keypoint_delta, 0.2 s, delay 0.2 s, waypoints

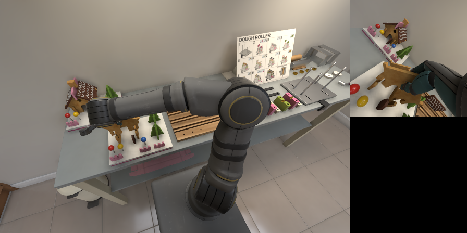R -218 448 325, 4 100 6, -34 -4 94, 3, tips 13 31 105, 18 47 106, 4 47 105. Base. Head -18 52. Camera 1468, 0 79 62, 100 0 0

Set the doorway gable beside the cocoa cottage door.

R500510501498500502502500494t502513496i499492497m500495498 B500500500 E501499
